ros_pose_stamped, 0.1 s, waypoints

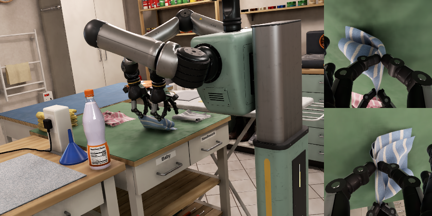R 545 18 944, -4 -15 -99, -1 -99 15, 0, tips 0 -12 144, 23 78 145, 0 5 147, -23 77 145. L 429 18 942, 18 -15 -97, 4 99 -15, 0, tips 0 14 144, 23 -77 145, 0 -3 144, -23 -77 145. Base. Camera -604 1096 1347, 67 -70 -24, -74 -67 -10
right_pose: {position: {x: 0.5446, y: 0.0178, z: 0.9439}, orientation: {x: 0.997, y: -0.006, z: -0.022, w: 0.077}}
right_gripper: {position: 0.0000}
right_thumb: {thumb_x: 0.0000, thumb_y: -0.0123, thumb_z: 0.1443}
right_index: {index_x: 0.0230, index_y: 0.0785, index_z: 0.1452}
right_middle: {middle_x: 0.0000, middle_y: 0.0053, middle_z: 0.1471}
right_ring: {ring_x: -0.0230, ring_y: 0.0774, ring_z: 0.1450}
left_pose: {position: {x: 0.4285, y: 0.0178, z: 0.9421}, orientation: {x: 0.013, y: 0.993, z: -0.076, w: 0.092}}
left_gripper: {position: 0.0000}
left_thumb: {thumb_x: 0.0000, thumb_y: 0.0141, thumb_z: 0.1438}
left_index: {index_x: 0.0230, index_y: -0.0774, index_z: 0.1449}
left_middle: {middle_x: 0.0000, middle_y: -0.0031, middle_z: 0.1443}
left_ring: {ring_x: -0.0230, ring_y: -0.0774, ring_z: 0.1451}
base: {forward: 0.0000, left: 0.0000, turn_left: 0.000}

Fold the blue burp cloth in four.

right_pose: {position: {x: 0.5467, y: 0.0311, z: 0.9349}, orientation: {x: 0.997, y: -0.002, z: -0.022, w: 0.079}}
right_thumb: {thumb_x: 0.0000, thumb_y: -0.0020, thumb_z: 0.1400}
right_index: {index_x: 0.0230, index_y: 0.0784, index_z: 0.1453}
right_middle: {middle_x: 0.0000, middle_y: -0.0120, middle_z: 0.1374}
right_ring: {ring_x: -0.0230, ring_y: 0.0781, ring_z: 0.1450}
left_pose: {position: {x: 0.4309, y: 0.0313, z: 0.9327}, orientation: {x: 0.016, y: 0.992, z: -0.081, w: 0.093}}
left_thumb: {thumb_x: 0.0000, thumb_y: 0.0058, thumb_z: 0.1406}
left_index: {index_x: 0.0230, index_y: -0.0781, index_z: 0.1449}
left_middle: {middle_x: 0.0000, middle_y: 0.0080, middle_z: 0.1390}
left_ring: {ring_x: -0.0230, ring_y: -0.0775, ring_z: 0.1450}
base: {forward: 0.0001, left: 0.0005, turn_left: 0.001}
